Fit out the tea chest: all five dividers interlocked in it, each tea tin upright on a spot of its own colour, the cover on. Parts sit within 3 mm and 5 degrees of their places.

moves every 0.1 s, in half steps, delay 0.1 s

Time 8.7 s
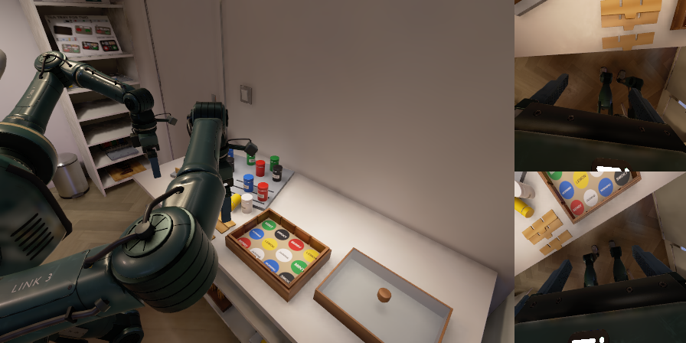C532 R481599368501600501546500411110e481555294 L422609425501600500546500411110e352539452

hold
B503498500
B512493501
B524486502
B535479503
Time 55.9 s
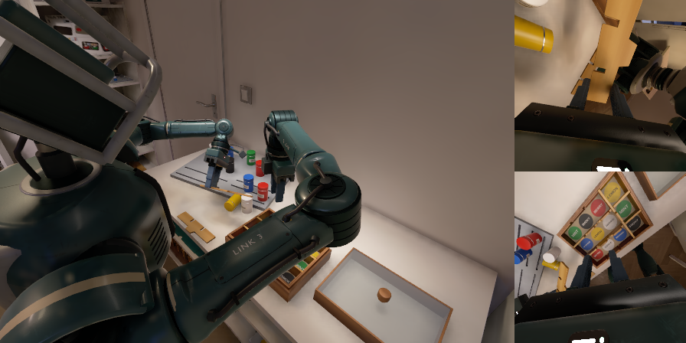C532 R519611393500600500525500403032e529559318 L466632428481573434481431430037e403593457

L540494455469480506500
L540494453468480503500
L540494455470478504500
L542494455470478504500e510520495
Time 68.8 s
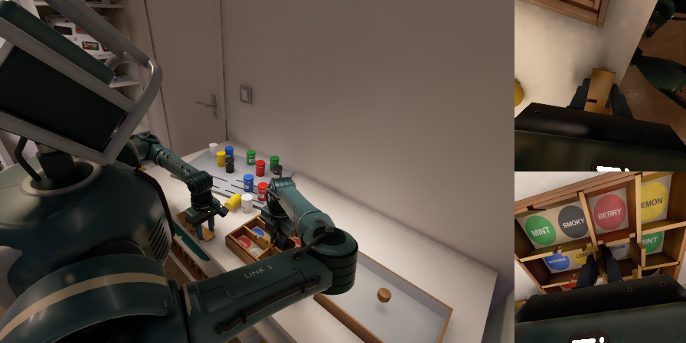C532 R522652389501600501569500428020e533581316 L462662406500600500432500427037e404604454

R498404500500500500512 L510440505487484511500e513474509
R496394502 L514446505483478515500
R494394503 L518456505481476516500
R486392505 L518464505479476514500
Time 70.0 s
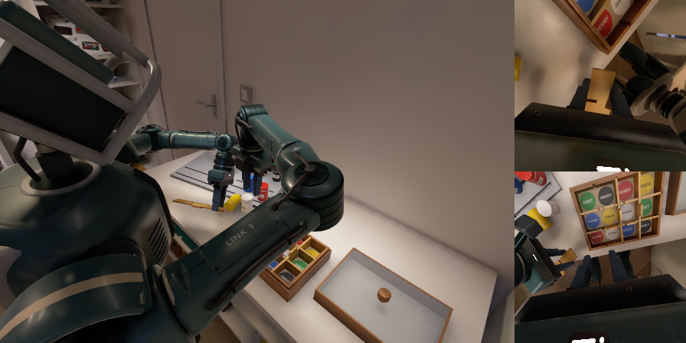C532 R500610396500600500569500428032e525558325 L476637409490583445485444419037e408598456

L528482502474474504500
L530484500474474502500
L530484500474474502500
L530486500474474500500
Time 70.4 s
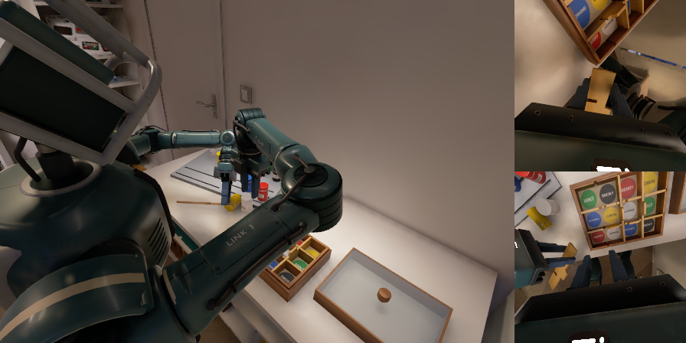C532 R500610396500600500569500428032e525558325 L482633409501570428501428430037e407600456

L530488500474474498500
L530490500474476498500
L530492500474476496500
L530494498476476494500
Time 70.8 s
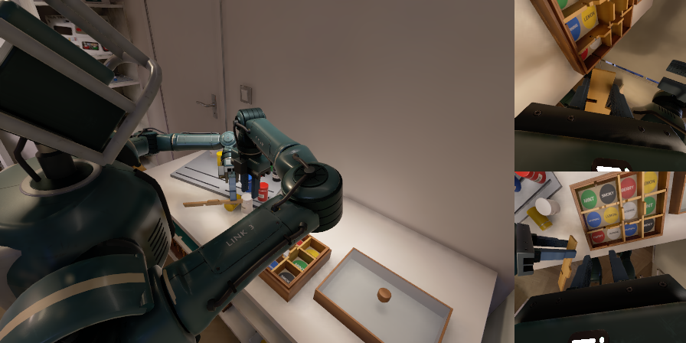C532 R500610396500600500570500428032e525558325 L489631410517554418511416447037e405602455

L526494498478478494500
L524496498482482495500
L522496498484484495500
L522496498486486495500
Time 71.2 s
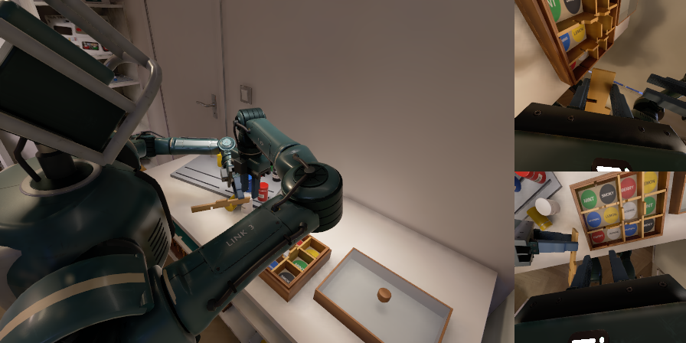C532 R500610396500600500570500428032e525558325 L494630409529543415514410459037e402604454

L520496498486486495500
L520496496486486495500
L520496496486486495500e494504498
L520496496487486493500
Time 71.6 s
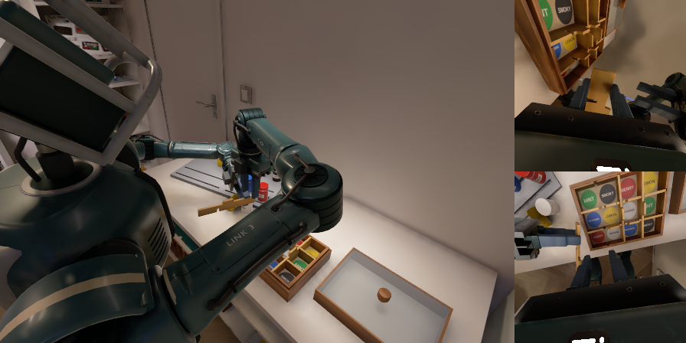C532 R500610396500600500569500428032e525558325 L499629408542532415514405471037e401606453

R500502500 L520496498487486493500
L520496498487486493500
L520496498489486493500
L520496496489486493500
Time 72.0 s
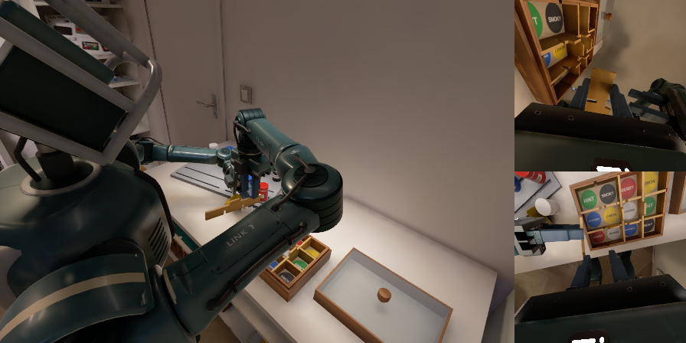C532 R500611396500600500569500428032e525559325 L503629408551523417512403481037e400609452

L520496496489486493500
L518496497489486491500
L518496497487486491500
L518496495489486491500e496536480
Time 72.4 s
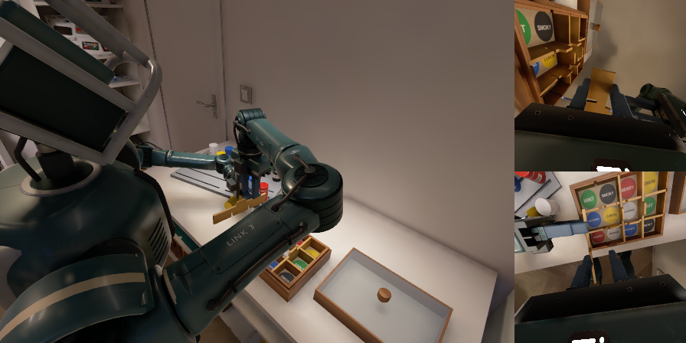C532 R500611396500600500570500428032e525559325 L507628407561510422506401492037e399613449

L520496496489486491500e496546474
L518496495489486491500e496546470
L516498495491486491500e496542470
L510498497493492493500
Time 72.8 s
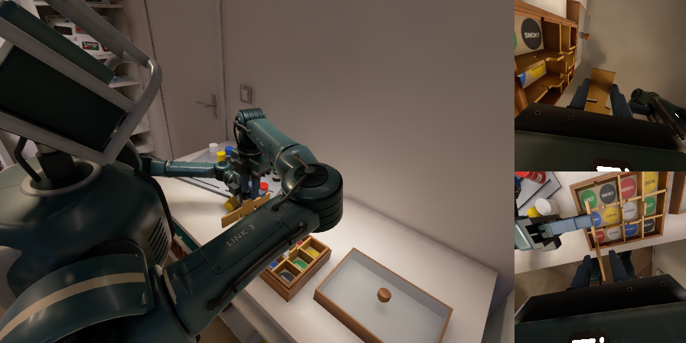C532 R500611396500600500570500428032e525558325 L511627406569500428500400500037e398623443

hold
L500500502500500500500
L500500500
R500502500
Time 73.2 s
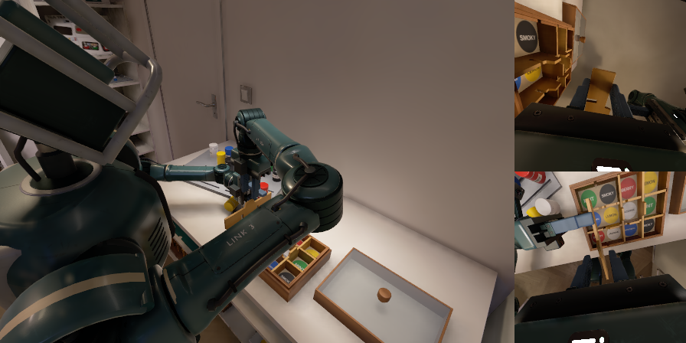C532 R500611396500600500570500428032e525558325 L511627406570499428499400500037e398624442

R500514500
R500530500500500498500
R500540500
R500544500498500498500
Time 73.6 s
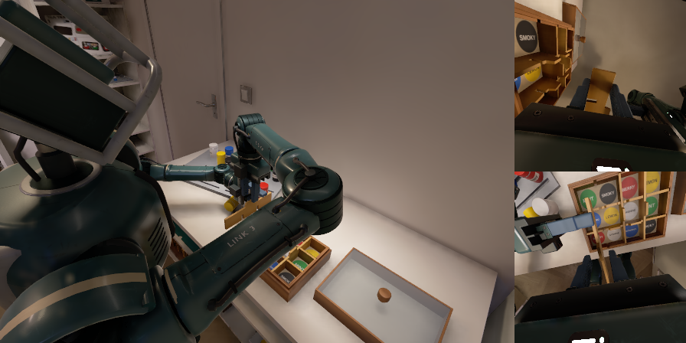C532 R500618396501600500570499428032e525561325 L511627406570499428499400500037e398624442

R500544500
R500540500500500500468
R498530500e502508498
R500518500
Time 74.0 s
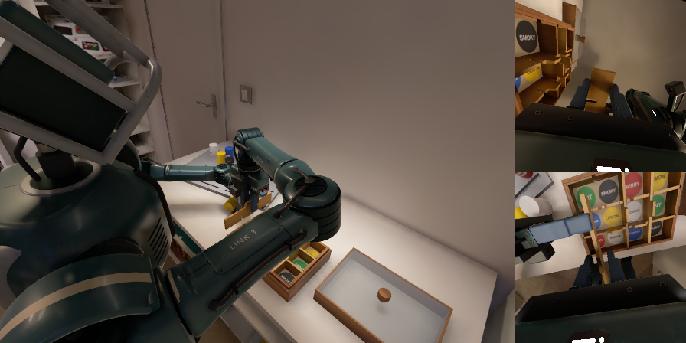C532 R500625396501600499569499428013e525565326 L511627406570499428499400500037e398624442

R500508500
hold
hold
L500500500500500500533
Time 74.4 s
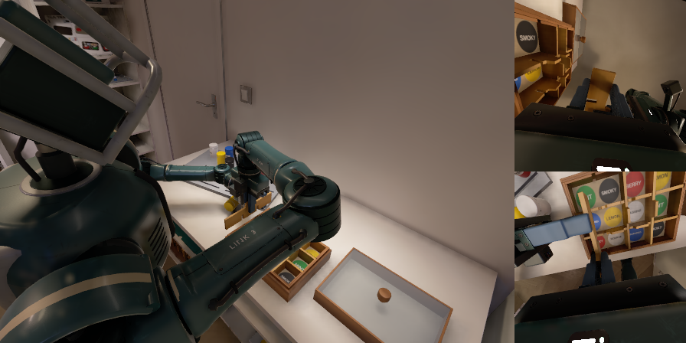C532 R500626396501600500570499428006e525565326 L511627406570500428499400500037e398624442

hold
hold
hold
hold
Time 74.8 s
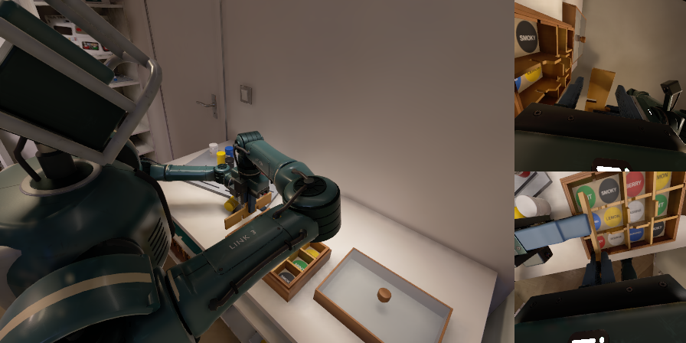C532 R500626396501600499570499428006e525565326 L511627406570500428499400500070e398624442

hold
hold
hold
L491500507
L476500524e478502494
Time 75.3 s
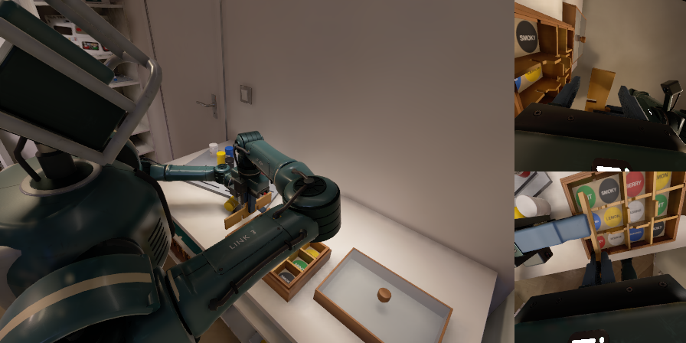C532 R500626396501600499570499428006e525565326 L510627407570500428499400500070e398624442

L463500535504504502500e472496498
L461504535507510509500e481478512
L468504527513518513500
L474504518519524514500
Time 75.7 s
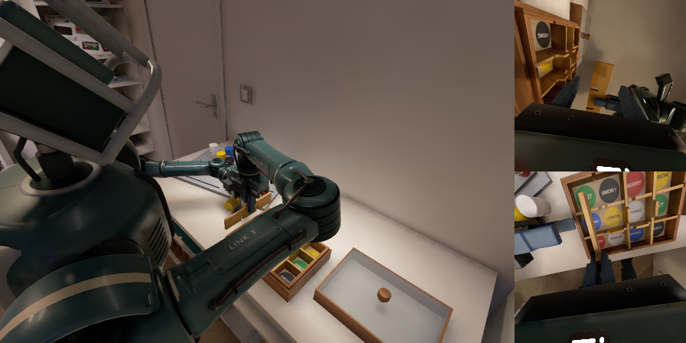C532 R500626396501600499570499428006e525565326 L503628414564508423505400494070e394620445

L481504512523526516500
L483504511523526516500
L483504511523526514500
L483504511525526514500
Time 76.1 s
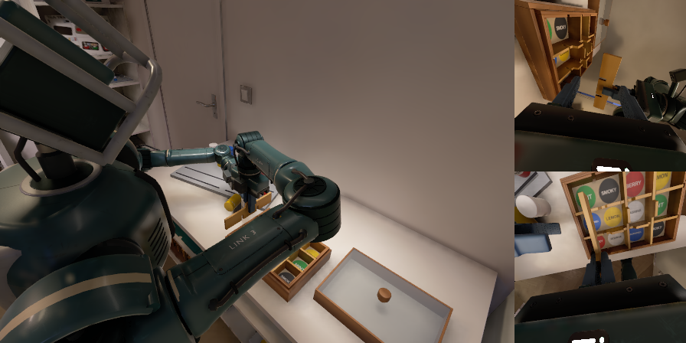C532 R500626396501600499570499428006e525565326 L499628416546528415513404476070e400614449

L483504509525526512500
L483504509525528510500
L483506509525528508500
L483506509527526508500
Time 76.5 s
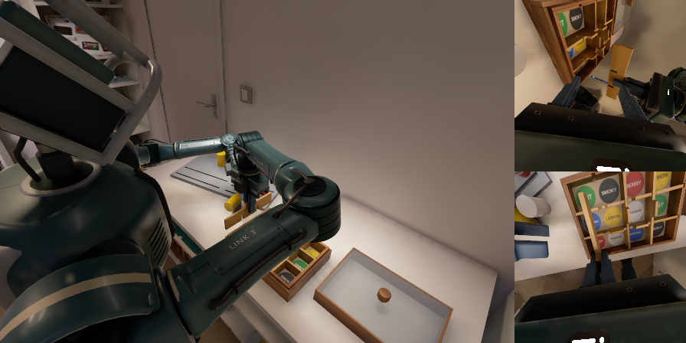C532 R500626396501600499570499428006e525565326 L495630419522549416513413452070e408610452

L483504509528526506500e529474510
L483504509526526504500e527472510
L483506509528526504500
L483506509528526502500
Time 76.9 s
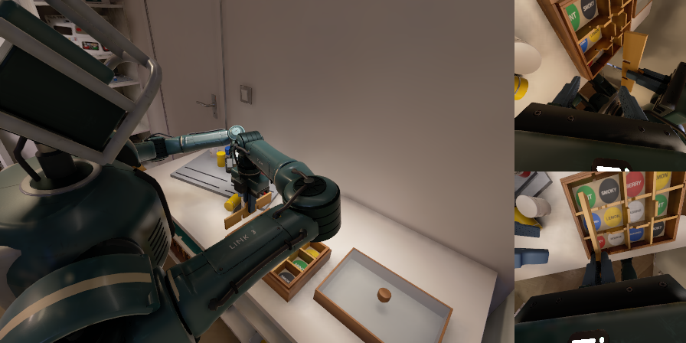C532 R500626396501600499570499428006e525565326 L491631421504567426504426433070e414605454

R508502503 L483504509528526500500
R525508510 L483504509528526500500
R541522515 L483504509526526498500
R549544518502500500500 L483506509526528496500
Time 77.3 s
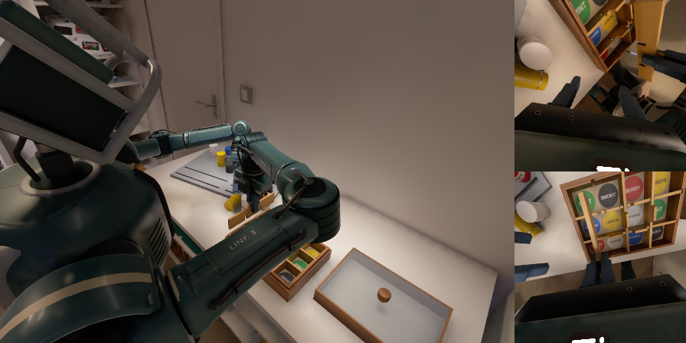C532 R506629398501600499570499428006e526567326 L487632423492581442488441420070e418602454

R543562518 L483506509526528496500e506484504
R525568510 L483504507527526494500e501474508
R512558505 L481504508527526492500e495468510
R504540502502500500500 L481504510527526492500e493474507
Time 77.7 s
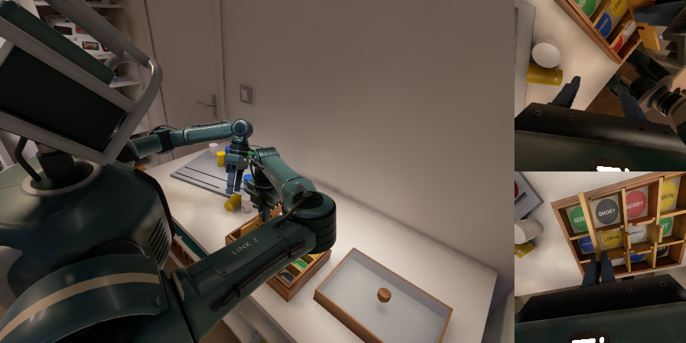C532 R511642400501600500570499428006e526575328 L484633424486590460471457414070e418597456

R502522500 L483504509525526490500e490484505
L483506509523526488500
L483506509523526488500
L483504509523526488500
